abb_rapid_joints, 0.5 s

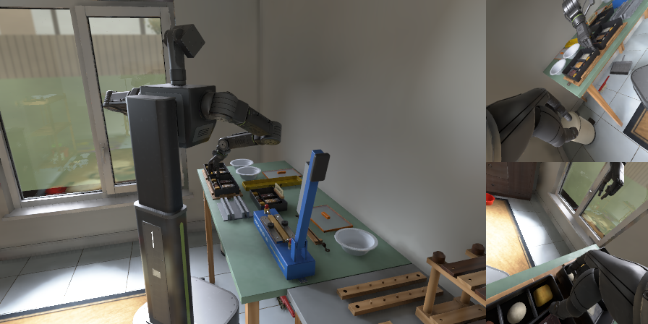R joints 62 20 -102 100 59 -45 15, 362 60 52, -17 -9 -98, 25 96 -14, 35, tips 12 7 104, 13 72 105, 5 37 62, -8 34 55, -18 33 50. L joints 53 85 -81 86 132 -50 -84, 424 442 140, -1 0 -100, -50 86 0, 5, tips 12 -26 104, 13 -52 106, 5 -36 63, -9 -34 55, -18 -33 50. Torso joints 816. Base. Camera -903 -905 652, 81 50 -32, 52 -86 -2
T_ROB_R: MoveAbsJ [61.7,19.7,-102.4,99.7,59.0,-45.0,15.0], vmax, fine, tool0;
T_ROB_R: g_MoveTo 35.3;
T_ROB_R: Set_thumb [12.3,6.5,104.4];
T_ROB_R: Set_index [12.7,72.3,105.2];
T_ROB_R: Set_middle [5.4,36.5,62.3];
T_ROB_R: Set_ring [-8.0,33.9,55.0];
T_ROB_R: Set_little [-18.0,32.8,49.8];
T_ROB_L: MoveAbsJ [53.3,85.3,-80.5,85.8,132.1,-50.2,-84.1], vmax, fine, tool0;
T_ROB_L: g_MoveTo 5.4;
T_ROB_L: Set_thumb [12.5,-26.1,104.1];
T_ROB_L: Set_index [13.3,-51.9,105.6];
T_ROB_L: Set_middle [5.4,-36.2,62.7];
T_ROB_L: Set_ring [-8.5,-33.7,55.1];
T_ROB_L: Set_little [-18.2,-32.9,49.7];
Set_torso [815.6];
Set_base [0.0,0.0,0.0];

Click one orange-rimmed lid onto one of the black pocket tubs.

T_ROB_R: MoveAbsJ [61.3,19.2,-102.6,97.9,59.8,-44.2,13.6], vmax, fine, tool0;
T_ROB_R: g_MoveTo 35.7;
T_ROB_R: Set_thumb [12.4,6.2,104.4];
T_ROB_R: Set_index [12.7,72.5,105.2];
T_ROB_R: Set_middle [5.3,36.6,62.0];
T_ROB_R: Set_ring [-8.1,34.0,54.6];
T_ROB_R: Set_little [-17.9,32.8,49.9];
T_ROB_L: MoveAbsJ [53.3,85.3,-80.5,85.8,132.0,-50.2,-84.1], vmax, fine, tool0;
T_ROB_L: Set_thumb [12.5,-26.0,104.1];
T_ROB_L: Set_middle [5.4,-36.2,62.8];
T_ROB_L: Set_ring [-8.6,-34.4,55.2];
T_ROB_L: Set_little [-18.0,-33.0,49.7];
Set_base [0.2,0.0,0.0];
